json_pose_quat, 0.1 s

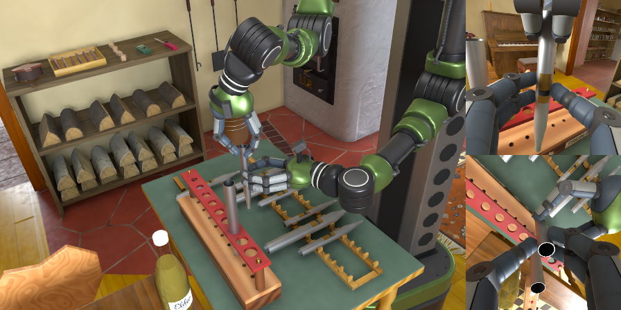R 548 173 288, -10 6 -99, -85 51 12, 10, tips 0 -14 146, 12 13 147, -12 12 147. L 539 177 220, 92 -40 0, -40 -92 -1, 12, tips 0 15 145, 12 -14 146, -12 -14 146. Base. Camera 781 863 767, -24 -79 -56, -93 35 -8
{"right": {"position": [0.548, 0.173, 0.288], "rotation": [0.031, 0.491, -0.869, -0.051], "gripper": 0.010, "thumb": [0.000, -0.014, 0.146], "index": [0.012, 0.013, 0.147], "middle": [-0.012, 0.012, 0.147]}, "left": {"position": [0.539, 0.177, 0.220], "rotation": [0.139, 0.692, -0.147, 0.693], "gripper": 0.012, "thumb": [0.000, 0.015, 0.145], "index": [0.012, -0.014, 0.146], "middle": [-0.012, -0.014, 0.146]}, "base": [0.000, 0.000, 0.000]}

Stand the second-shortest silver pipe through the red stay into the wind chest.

{"right": {"position": [0.550, 0.171, 0.289], "gripper": 0.000, "thumb": [0.000, -0.007, 0.143], "index": [0.012, 0.007, 0.145], "middle": [-0.012, 0.007, 0.145]}, "left": {"position": [0.541, 0.176, 0.222], "gripper": 0.010, "thumb": [0.000, 0.016, 0.145], "index": [0.012, -0.015, 0.146], "middle": [-0.012, -0.015, 0.146]}}
